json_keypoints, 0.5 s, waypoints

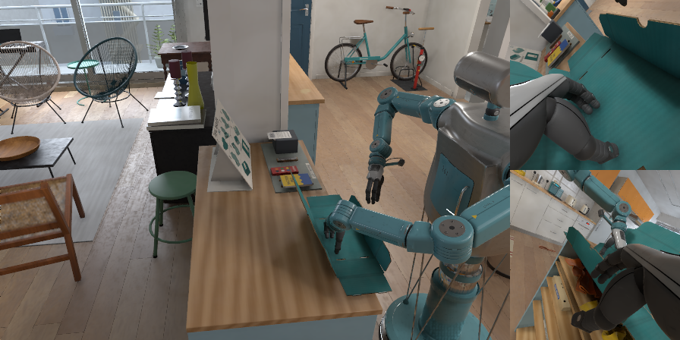R 329 -138 905, 10 44 -89, 59 69 41, 62, tips 15 9 124, 21 85 126, 4 85 125. L 539 52 877, 0 0 -100, -2 100 0, 61, tips 15 -8 124, 22 -83 125, 4 -84 125. Base. Camera 877 1012 1737, -7 -86 -50, -100 9 -2
{"right": {"points": [316.2, -190.4, 1012.2, 304.5, -165.9, 888.4, 352.7, -109.1, 922.0], "thumb": [15.4, 8.5, 124.2], "index": [20.8, 85.0, 125.5], "middle": [4.3, 85.4, 125.0]}, "left": {"points": [539.0, 52.7, 996.9, 538.3, 92.7, 876.7, 540.0, 12.0, 877.0], "thumb": [15.2, -7.7, 124.1], "index": [21.9, -83.2, 125.1], "middle": [4.5, -83.7, 124.7]}, "base": [0.0, 0.0, 0.000]}

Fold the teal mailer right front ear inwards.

{"right": {"points": [323.1, -194.8, 1007.8, 338.1, -209.3, 882.7, 359.8, -132.7, 903.4], "thumb": [15.6, 8.0, 124.2], "index": [20.9, 85.2, 125.5], "middle": [4.3, 85.6, 125.0]}, "left": {"points": [539.0, 52.6, 982.1, 538.0, 96.5, 862.8, 539.9, 12.9, 861.3], "thumb": [15.3, -7.9, 124.2], "index": [19.9, -87.1, 125.1], "middle": [3.3, -87.1, 125.7]}}
